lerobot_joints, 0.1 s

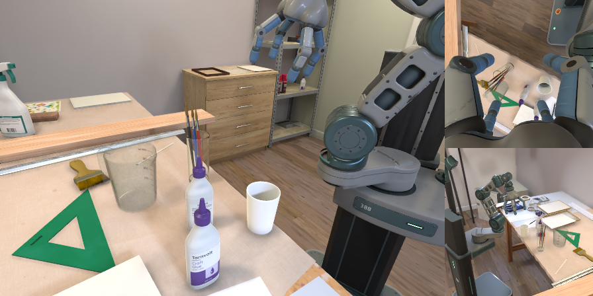R joints 37 38 -37 99 -16 102 -106, 246 -272 354, 2 -30 -95, 69 70 -21, 124, tips 0 -72 157, 72 0 157, 0 72 157, -72 0 157. Torso joints 566. Camera 853 8 441, -72 -54 -44, -61 79 2
{"j1.pos": 37.0, "j2.pos": 37.7, "j3.pos": -37.1, "j4.pos": 98.6, "j5.pos": -16.5, "j6.pos": 101.5, "j7.pos": -106.0, "grip.pos": 77, "thumb_x.pos": 0.0, "thumb_y.pos": -71.8, "thumb_z.pos": 157.4, "index_x.pos": 71.5, "index_y.pos": 0.0, "index_z.pos": 157.5, "middle_x.pos": 0.0, "middle_y.pos": 71.5, "middle_z.pos": 157.5, "ring_x.pos": -71.5, "ring_y.pos": 0.0, "ring_z.pos": 157.5, "t1.pos": 566.2}

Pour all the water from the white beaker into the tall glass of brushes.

{"j1.pos": 31.5, "j2.pos": 40.5, "j3.pos": -39.0, "j4.pos": 101.5, "j5.pos": -10.5, "j6.pos": 98.1, "j7.pos": -95.1, "grip.pos": 78, "thumb_x.pos": 0.0, "thumb_y.pos": -71.9, "thumb_z.pos": 157.9, "index_x.pos": 72.0, "index_y.pos": 0.0, "index_z.pos": 157.4, "middle_x.pos": 0.0, "middle_y.pos": 71.9, "middle_z.pos": 157.4, "ring_x.pos": -71.9, "ring_y.pos": 0.0, "ring_z.pos": 157.4, "t1.pos": 566.2}
